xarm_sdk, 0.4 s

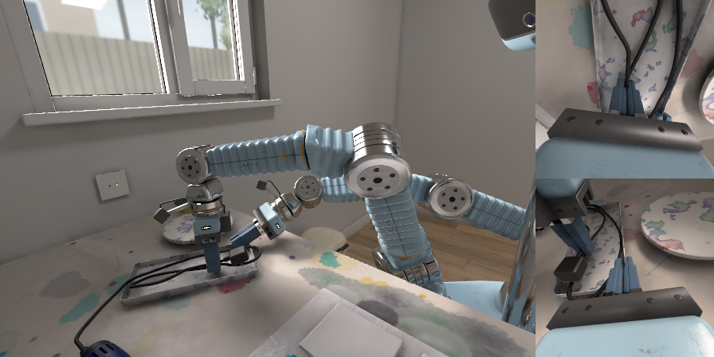R 82 612 22, -26 85 -45, 95 30 0, 6. L -11 649 23, -5 1 -100, 98 19 -4, 6. Camera -481 493 348, 96 5 -28, 3 -100 -7
right.set_servo_cartesian([82.0, 612.0, 21.9, 179.5, -63.3, 107.8])
right.set_gripper_position(51)
left.set_servo_cartesian([-10.7, 649.0, 23.3, -177.4, -0.8, 101.0])
left.set_gripper_position(50)

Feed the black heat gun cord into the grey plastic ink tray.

right.set_servo_cartesian([81.5, 612.5, 18.2, 179.6, -63.1, 107.8])
right.set_gripper_position(61)
left.set_servo_cartesian([6.0, 659.7, 20.8, -178.8, 1.3, 105.5])
left.set_gripper_position(43)
